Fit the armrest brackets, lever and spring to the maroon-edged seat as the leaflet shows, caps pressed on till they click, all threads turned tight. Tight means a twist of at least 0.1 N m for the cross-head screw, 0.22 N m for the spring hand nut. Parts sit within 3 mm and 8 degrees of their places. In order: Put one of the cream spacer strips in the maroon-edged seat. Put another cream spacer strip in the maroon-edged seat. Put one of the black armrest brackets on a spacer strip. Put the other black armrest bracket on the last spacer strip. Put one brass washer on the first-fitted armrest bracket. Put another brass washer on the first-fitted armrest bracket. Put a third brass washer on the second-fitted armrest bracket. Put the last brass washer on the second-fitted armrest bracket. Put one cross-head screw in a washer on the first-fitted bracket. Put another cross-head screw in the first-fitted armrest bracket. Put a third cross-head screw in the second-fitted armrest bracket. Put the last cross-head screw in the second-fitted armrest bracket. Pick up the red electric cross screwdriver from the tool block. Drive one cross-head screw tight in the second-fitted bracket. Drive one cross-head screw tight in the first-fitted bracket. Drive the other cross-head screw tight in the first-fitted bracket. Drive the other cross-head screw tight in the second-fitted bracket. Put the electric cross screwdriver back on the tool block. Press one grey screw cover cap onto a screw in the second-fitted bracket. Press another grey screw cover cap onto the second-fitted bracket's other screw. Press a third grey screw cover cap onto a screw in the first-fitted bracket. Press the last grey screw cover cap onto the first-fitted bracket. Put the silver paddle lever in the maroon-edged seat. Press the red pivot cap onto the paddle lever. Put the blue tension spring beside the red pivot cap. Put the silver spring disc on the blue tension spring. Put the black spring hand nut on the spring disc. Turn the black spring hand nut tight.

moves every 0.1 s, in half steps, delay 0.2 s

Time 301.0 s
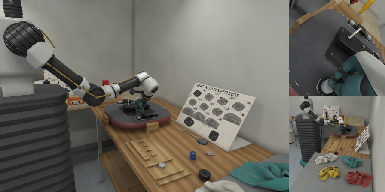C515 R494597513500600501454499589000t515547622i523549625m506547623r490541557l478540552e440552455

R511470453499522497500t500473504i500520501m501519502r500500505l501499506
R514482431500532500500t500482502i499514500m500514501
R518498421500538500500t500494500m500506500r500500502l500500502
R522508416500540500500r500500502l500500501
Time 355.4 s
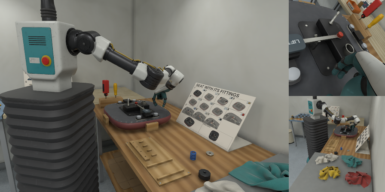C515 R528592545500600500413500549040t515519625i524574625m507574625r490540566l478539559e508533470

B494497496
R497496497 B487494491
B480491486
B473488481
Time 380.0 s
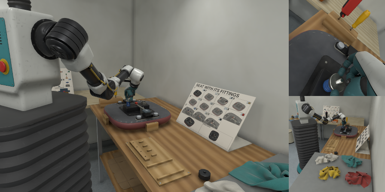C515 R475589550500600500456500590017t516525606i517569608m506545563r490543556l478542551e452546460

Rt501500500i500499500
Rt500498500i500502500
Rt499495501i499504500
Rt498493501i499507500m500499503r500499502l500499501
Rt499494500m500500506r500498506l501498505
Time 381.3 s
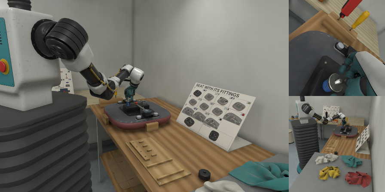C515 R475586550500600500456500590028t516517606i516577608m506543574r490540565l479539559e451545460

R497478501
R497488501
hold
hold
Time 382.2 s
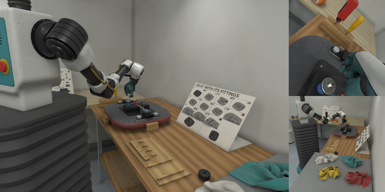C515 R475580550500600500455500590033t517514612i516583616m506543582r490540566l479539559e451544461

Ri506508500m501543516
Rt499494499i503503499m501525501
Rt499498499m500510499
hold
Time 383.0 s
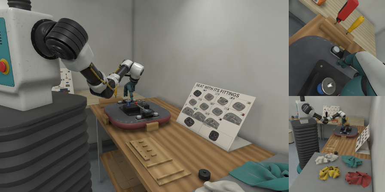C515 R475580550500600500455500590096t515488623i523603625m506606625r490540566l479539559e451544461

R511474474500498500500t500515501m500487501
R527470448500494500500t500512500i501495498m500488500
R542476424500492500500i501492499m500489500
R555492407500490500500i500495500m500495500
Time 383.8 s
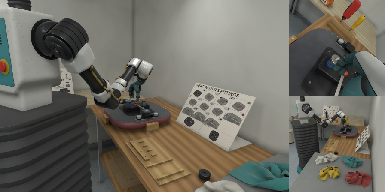C515 R489577526501600501448500586059t515511624i524585625m506584625r490540566l479539559e462557446

R557516401499488502500t500497500i500499500r500500501l500500501
R558516398500490500500r500500501
R557516401498490499500
R557516401498490499500
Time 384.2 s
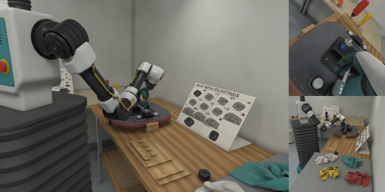C515 R501581505500600501442500581058t515511624i524584625m506583625r490540566l479539560e476562427

R557516401499490502500
R557516401499490502500
R556516403500490500500
R557516401500490500500
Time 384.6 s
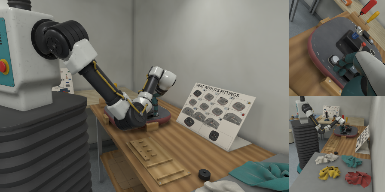C515 R513585485500600500436500577058t515510624i524584625m506583625r490540566l479539560e491558403

R557516401500490500500
R559516402500490500500
R558516404500490500500
R556516403499490502500
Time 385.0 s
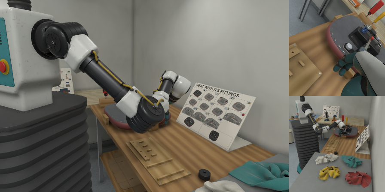C515 R525589464501600500430500572058t515510624i524584625m506583625r490540566l479539560e503545381

R557516401499490502500
R557516401500490500500
R559514402500490500500
R556514403498490499500
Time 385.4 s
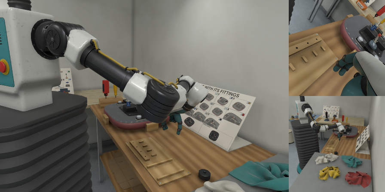C515 R537593444500600500425500567058t515510624i524584625m506583625r490540566l479539560e510529369

R557516401498490499500
R557516401498490499500
R556516403500490500500
R555516405500490500500
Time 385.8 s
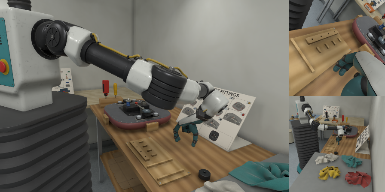C515 R550597424500600500421500561058t515510624i524584625m506583625r490540566l479539560e512521366

R552514410498490499500
R535510432498492499500
R521506454498494499500
R508502477
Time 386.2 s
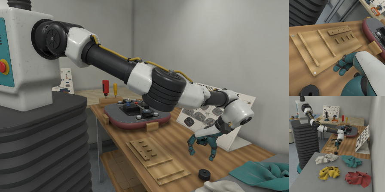C515 R561600406500600501417500556058t515510624i524584625m506583625r490540566l479539560e512525370

hold
R496496501
hold
hold
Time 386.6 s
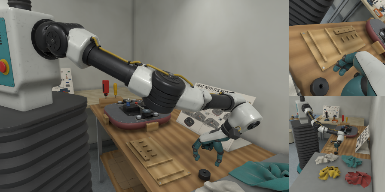C515 R562601403500600500417500555058t515510624i524584625m506583625r490540566l479539560e512526372

hold
hold
R495492502
hold
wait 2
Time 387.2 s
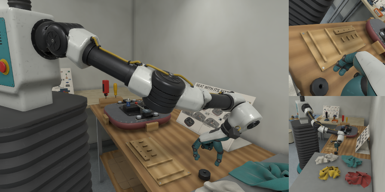C515 R562601403500600500417500555058t515510624i524584625m506583625r490540566l479539560e513526372

R491506497
R488516493
R488530491
R492536493
R492540497
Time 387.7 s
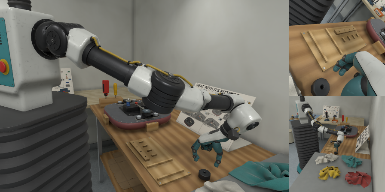C515 R561603402500600500417500555058t515510624i524584625m506583625r490540566l479539560e512528372

R496536501
R495532502
R493522502
R493510502
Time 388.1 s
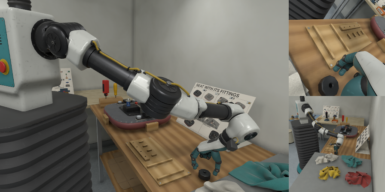C515 R561612402500600500417500555058t515510624i524584625m506583625r490540566l479539560e511534381

R494500500
hold
hold
hold
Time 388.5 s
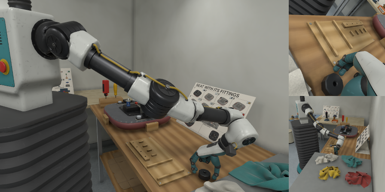C515 R561615402500600500417500555058t515510624i524584625m506583625r490540566l479539560e511535383

hold
R494492500
hold
hold
hold
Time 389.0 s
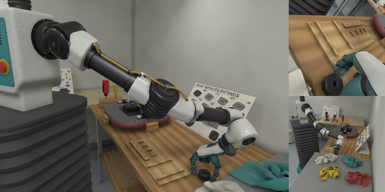C515 R561615402500600500417500555058t515510624i524584625m506583625r490540566l479539560e511535383

Rt500506500i500494500m500494500
Rt500512500i500488500m500488500
Rt500512500i500488500m500488500
Rt500511500i500489500
Rt500503499i499498499m500498499
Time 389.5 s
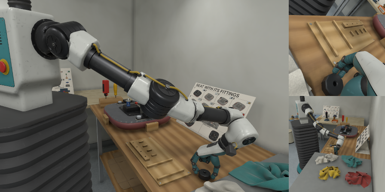C515 R561615402500600500417500555041t515518625i524574626m506574626r490540566l479539560e511535383

Rt501515496i499494498m500494497r500500498l500501498
R494496500t502526493i498489497m500489496r500500497l501500497
Rt503528492i498487497m500488496r500500497l501500497
R494492500t503528493i498485497m500486496r500500497l501500497
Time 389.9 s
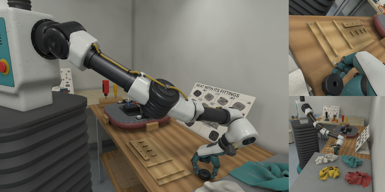C515 R561615402500600500417500555038t515520624i524574625m506573625r490540564l479539558e511535383

R494480500r500500497
R492466504r500500497l500500498
R486454527t502528492r500500497l500500498
R476448555500502500500
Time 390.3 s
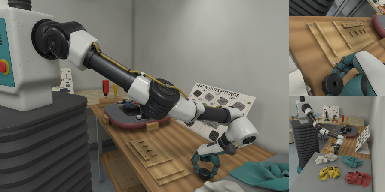C515 R561612402500600500417500555038t516520624i524573625m506572625r490540561l479539555e511534379

R468452582500506500500r500501497l500501498
R465458598500508500500
R463460608502508501500
R464462606502506501500r499501499l500501499
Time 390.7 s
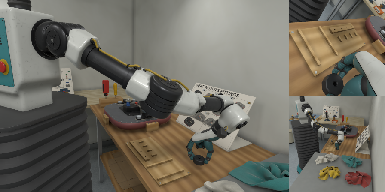C515 R556603417500600499418501558038t516520624i524573625m506572625r491541557l479540552e511530372

R464462606502506501500
R465464604500506500500
R464462606500508500500r500502499l500501499
R463462608502508501500
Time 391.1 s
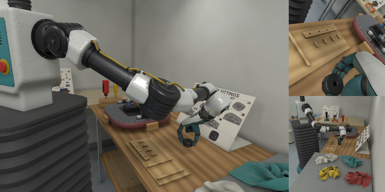C515 R549596438500600500421500561038t516520624i524573625m506572625r490542557l478541551e510535377

R464462606502506501500
R464462606501506498500
R465462604501508498500
R465464604500508500500
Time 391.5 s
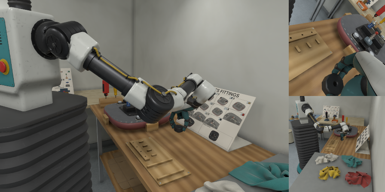C515 R542589460500600500424500565038t516520624i524573625m506572625r490543556l478542551e507543391

R465464604500506500500
R464462606500506500500
R465462602501506498500
R465462604501506498500
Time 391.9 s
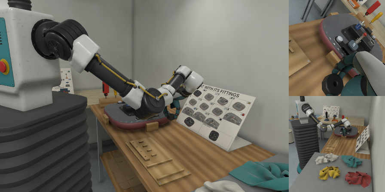C515 R536583482500600500427500569038t516520624i524573625m506572625r490543556l478542551e502547412

R465462604500506500500
R465460604500508500500
R465462602501508498500
R466464594501506498500
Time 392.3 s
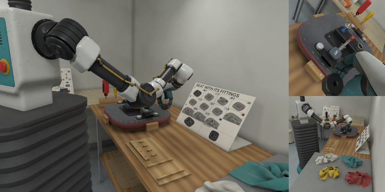C515 R529576504499600499431500572038t516520624i524573625m506572625r490543556l478542551e495544433

R472472573503504499500
R481478546t501528492
R491488520501502498500
R495492507
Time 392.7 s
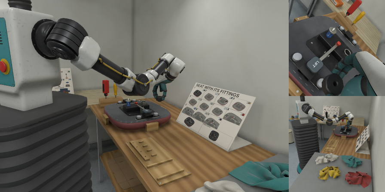C515 R524571519500600500433500574038t515520624i524573625m506572625r490543556l478542551e490537447

hold
hold
hold
hold
R499498497
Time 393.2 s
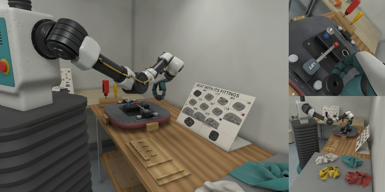C515 R524570520500600500433500575038t515520624i524573625m506572625r490543556l478542551e489536448

hold
R499498497
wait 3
B500502505
B500507518
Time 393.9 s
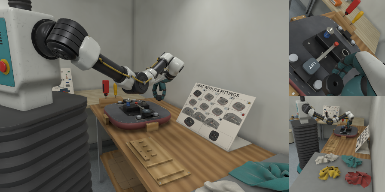C515 R524570520500600500433500575038t515520624i524573625m506572625r490543556l478542551e489536448

B499515536
B498521551
B498524559
B499523557
